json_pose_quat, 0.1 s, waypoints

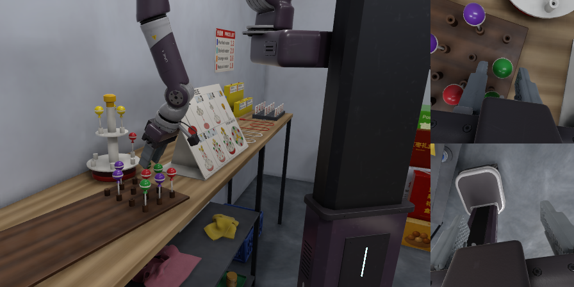R 329 -248 323, 0 0 -100, 0 -100 0, 94. L 105 500 97, 30 36 -88, 77 -64 0, 38. Base. Camera -768 512 401, 93 -22 -28, -22 -98 3
{"right": {"position": [0.329, -0.248, 0.323], "rotation": [0.000, 1.000, 0.000, -0.001], "gripper": 0.094}, "left": {"position": [0.105, 0.500, 0.097], "rotation": [0.100, -0.879, -0.412, -0.218], "gripper": 0.038}, "base": [0.000, 0.000, 0.000]}

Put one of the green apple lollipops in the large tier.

{"right": {"position": [0.328, -0.248, 0.323]}, "left": {"position": [0.111, 0.507, 0.078], "rotation": [0.099, -0.878, -0.415, -0.219]}, "base": [0.000, 0.000, -0.001]}
